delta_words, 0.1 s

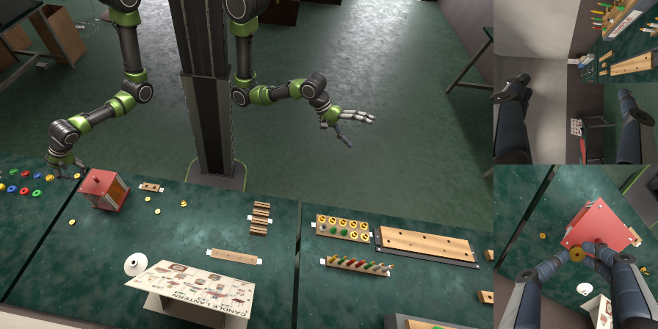R -704 927 590, 0 100 0, 80 0 60, 16, tips 0 -17 145, 12 17 147, -12 16 146. L 422 664 622, 80 14 -59, -11 99 9, 126, tips 0 75 145, 12 -74 147, -12 -74 147. Base. Camera 1176, 2 81 58, 100 -3 0

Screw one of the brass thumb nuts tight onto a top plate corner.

R left 17 down 31 near 19 ccw 1 close 15t500507498i500492498m500494498 L right 2 down 1 tipaway 0 B500500500
